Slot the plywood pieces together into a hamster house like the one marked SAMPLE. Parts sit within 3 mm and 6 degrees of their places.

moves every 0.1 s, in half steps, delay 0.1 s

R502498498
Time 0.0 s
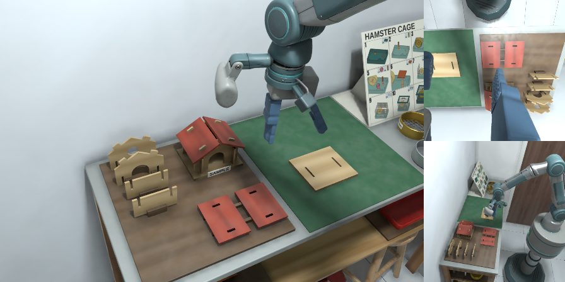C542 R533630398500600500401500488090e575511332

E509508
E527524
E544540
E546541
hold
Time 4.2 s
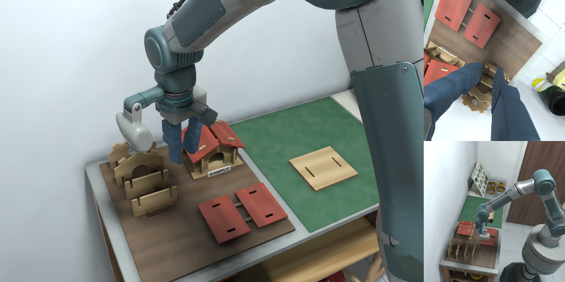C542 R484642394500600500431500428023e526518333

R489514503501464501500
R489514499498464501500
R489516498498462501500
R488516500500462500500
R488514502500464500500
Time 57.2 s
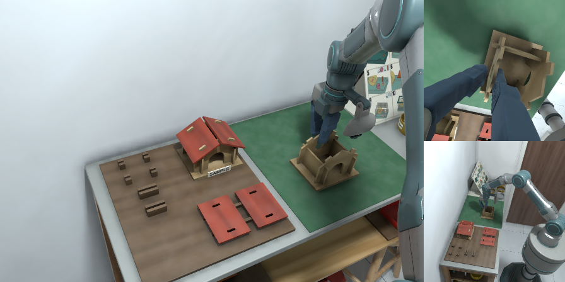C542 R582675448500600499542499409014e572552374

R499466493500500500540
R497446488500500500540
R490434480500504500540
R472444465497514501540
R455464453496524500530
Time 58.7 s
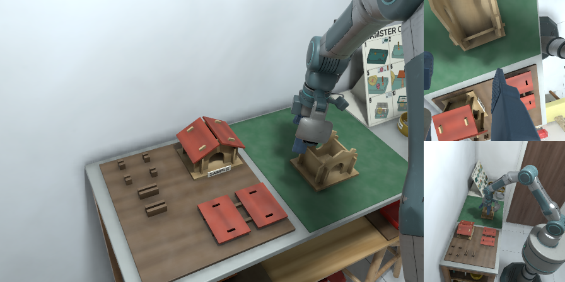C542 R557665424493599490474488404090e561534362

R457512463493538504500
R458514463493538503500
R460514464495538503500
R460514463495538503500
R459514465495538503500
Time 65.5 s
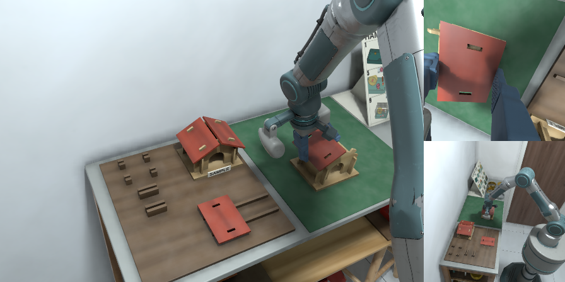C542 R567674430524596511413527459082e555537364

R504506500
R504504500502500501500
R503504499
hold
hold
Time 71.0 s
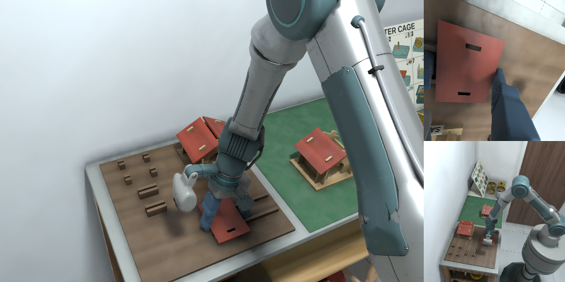C542 R502690387477597490412475460090e530539360

R501498498500500500460
R501498498500500500460
R501498498500500500460
R503496499500500500460
R503498499502500501490
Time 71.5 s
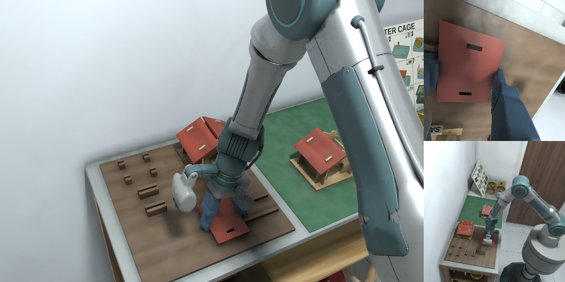C542 R502690387477597489412475460082e530539360

R501498498502500501490
R502498496500500500490
hold
hold
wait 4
R503482499
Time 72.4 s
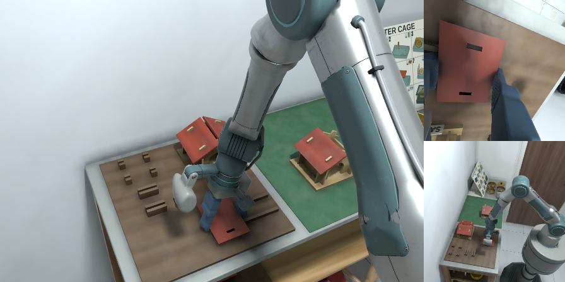C542 R502690387477597490412475460082e530539360

R504464500
R511438505
R524420511499500502500
R546414525497500505500
R565420536494500508500
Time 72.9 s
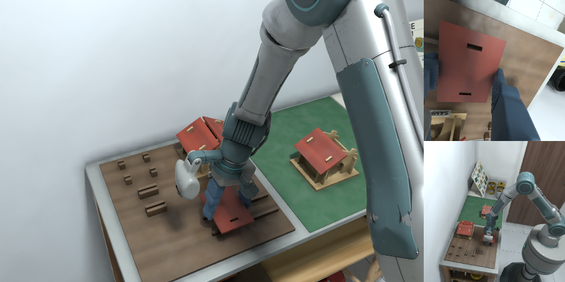C542 R504678388477597490412475460082e534531354

R578432547492500512500
R584444552493498515500
R588454553493498516500
R588460552492500516500
R590466553493500514500
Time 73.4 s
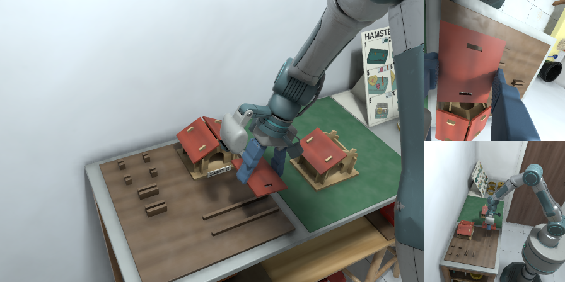C542 R526660402464592484417460461082e556527355

R590470553493500515500
R590472553493500515500
R592472554493500514500
R592474554493500514500
R592476554493500514500
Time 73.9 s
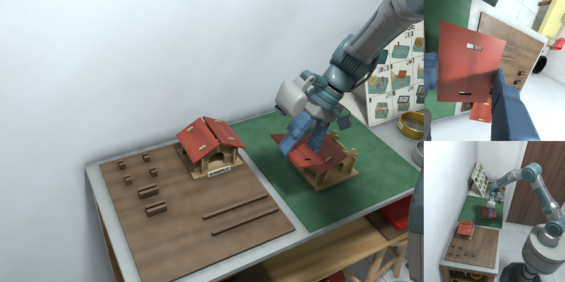C542 R551652417451584478423446464082e574536362

R589482555493500514500
R589486555493498514500
R589496555493498514500
R587508555493500514500
R577526548495502511500
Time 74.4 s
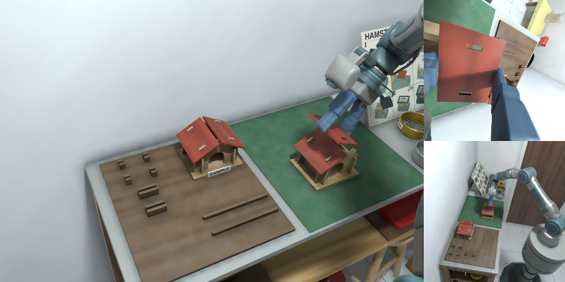C542 R576649432440575472432434468082e590558373

R563542539497500507500
R539552525
R516552512
R502538505502502501500
R497524501
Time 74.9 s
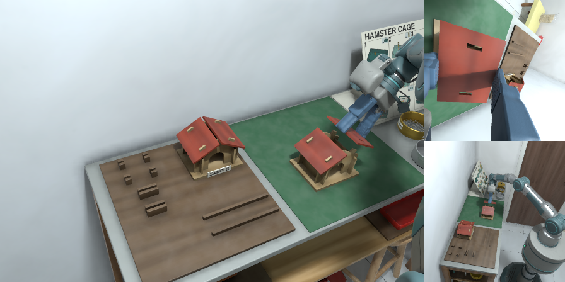C542 R589661440437571470436430470082e597580378

R496510498
hold
hold
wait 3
R495496496
hold
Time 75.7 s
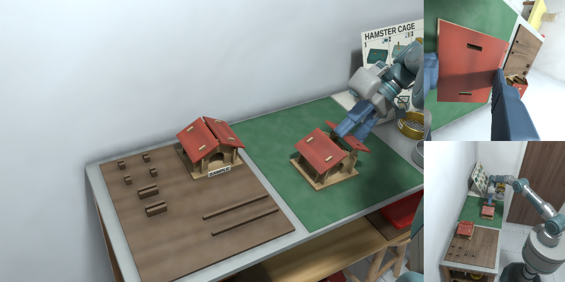C542 R589663441436571470436430470082e597581378

R495496496
hold
hold
R495502496
R493506497499502497500
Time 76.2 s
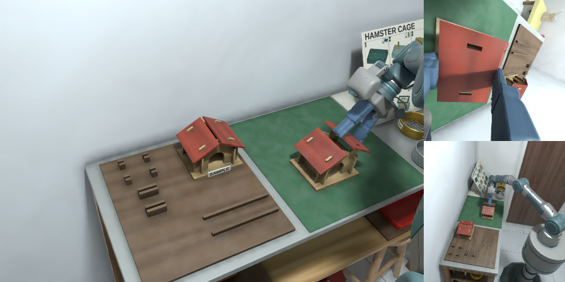C542 R588663441436571470436430470082e597581378

R491508496
R494506495
R494504493
R495502496
R495500496
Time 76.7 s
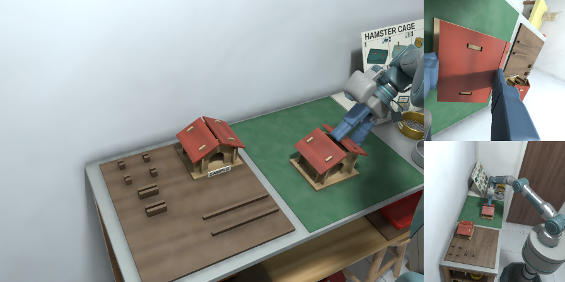C542 R587666440437572470435430471082e597580378

hold
hold
hold
R497502497
R495506496
R492508494
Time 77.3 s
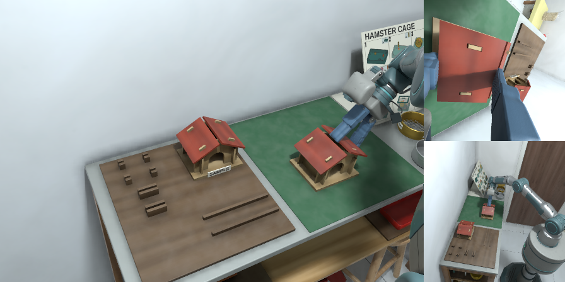C542 R587667440437572470435430470082e596581378

R494506495
R495502496
hold
hold
R497500497500500500510
R497498497
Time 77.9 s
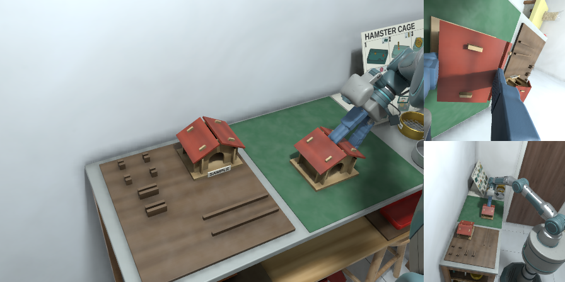C542 R586668440437571471435430471082e596581378

hold
hold
hold
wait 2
R503488499
R507474499
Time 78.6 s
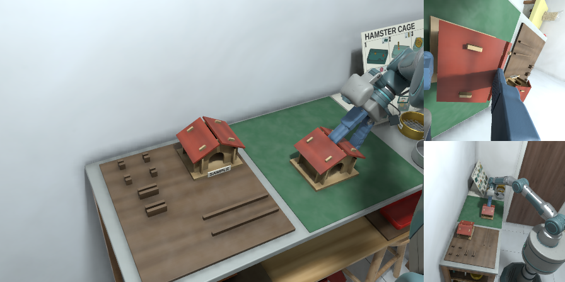C542 R586667440436571470435430471090e596581378

R512456497503500495500
R514442493506500487500
R512442488509500480500
R509454484513498473500
R508462486513498471500
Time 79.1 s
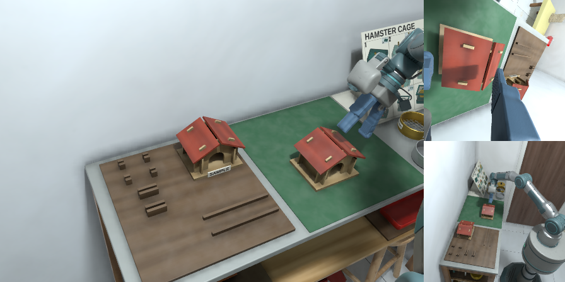C542 R590655438447581475426441466090e594563373

R508464488512498475500
R507470490509500480500
R504476491508500484500
R502480492503500488500
R501482494501500494500
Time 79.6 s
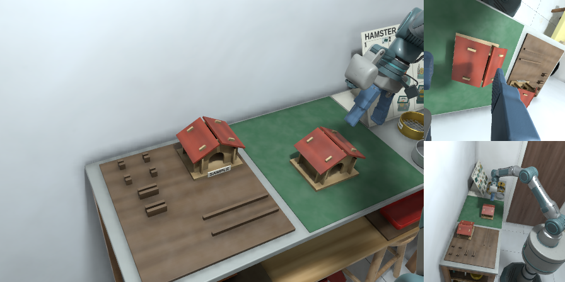C542 R592648436462591482418458462090e589548367

hold
R499494497
hold
hold
hold
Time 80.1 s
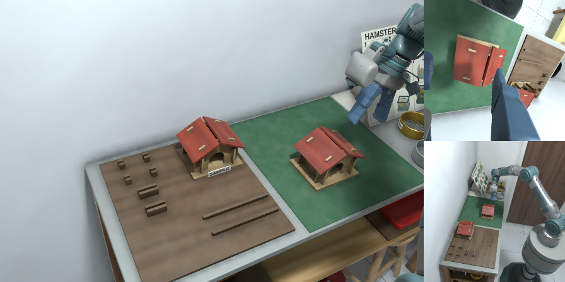C542 R592647436463591482417458462090e588547367

hold
hold
hold
hold
hold
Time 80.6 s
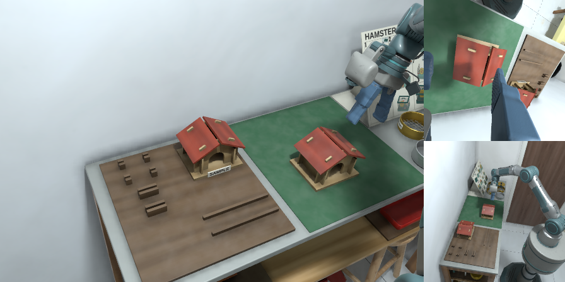C542 R592647436463591482417458462090e588547367

done
